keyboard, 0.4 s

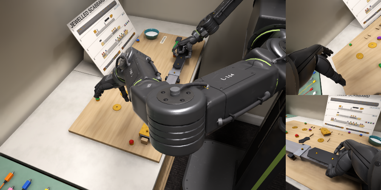R 169 687 924, -21 82 -53, -93 0 37, 22, tips 13 15 91, 14 62 92, 5 38 54, -9 36 48, -19 35 43. L -117 560 548, 0 100 0, 93 0 -37, 81, tips 13 10 103, 18 -89 104, 3 -90 105, -11 -90 102, -24 -88 86. Base. Camera 744, -2 71 70, 100 3 0

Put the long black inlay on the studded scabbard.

R> f7 x15
